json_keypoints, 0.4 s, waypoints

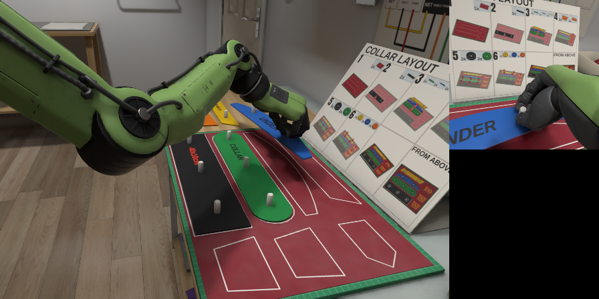R 555 -569 101, 44 -8 -90, 2 -99 10, 3, tips 15 37 124, 24 53 125, 6 56 125, -10 43 56. Base. Camera -146 -629 397, 85 25 -45, 30 -95 3
{"arm": {"points": [502.1, -559.2, 208.9, 554.3, -557.3, 100.3, 554.8, -580.5, 102.6], "thumb": [14.5, 36.5, 124.3], "index": [23.9, 53.4, 125.2], "middle": [5.9, 56.2, 124.8], "ring": [-10.2, 42.9, 56.0]}, "base": [0.0, 0.0, 0.000]}

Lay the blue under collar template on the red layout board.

{"arm": {"points": [503.1, -556.6, 210.0, 555.8, -556.1, 101.7, 556.2, -576.0, 103.7], "thumb": [16.5, 48.5, 120.5], "index": [22.8, 49.5, 123.1], "middle": [5.8, 48.7, 121.3], "ring": [-10.2, 43.0, 56.0]}, "base": [-36.7, 1.4, -0.080]}
